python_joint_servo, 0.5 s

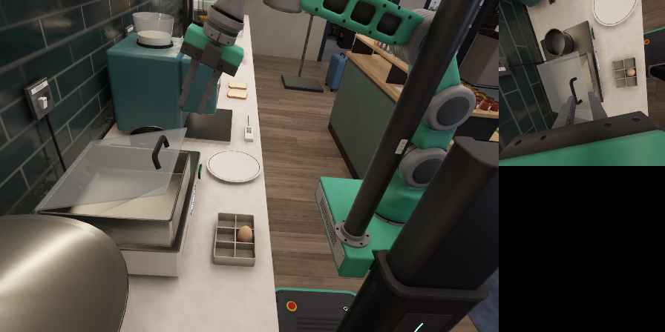R joints -94 7 19 59 1 76 93, 25 571 1274, -2 33 -94, 0 -94 -33, 30. Torso joints 580. Camera -563 489 1539, 81 -8 -57, -2 -99 12
arm.servo_j([-1.635, 0.121, 0.327, 1.027, 0.011, 1.330, 1.621])
arm.gripper.move(0.030)
torso.move(0.580)

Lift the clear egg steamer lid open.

arm.servo_j([-1.660, 0.235, 0.345, 0.969, 0.014, 1.212, 1.637])
